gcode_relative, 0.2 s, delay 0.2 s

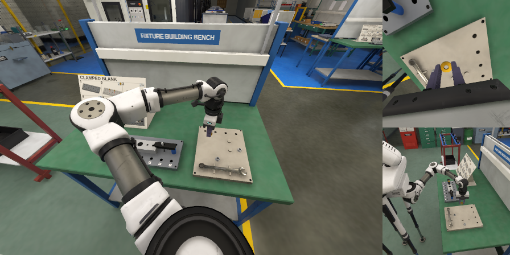R 681 -17 109, 0 0 -100, 98 -17 0, 25. Base. Head 8 44. Camera 251 12 549, 71 10 -70, 14 -99 0

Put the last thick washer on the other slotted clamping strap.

G91 G1 X-14.0 Y45.0 Z-0.5 A0.0 B0.0 C0.0 S0.7
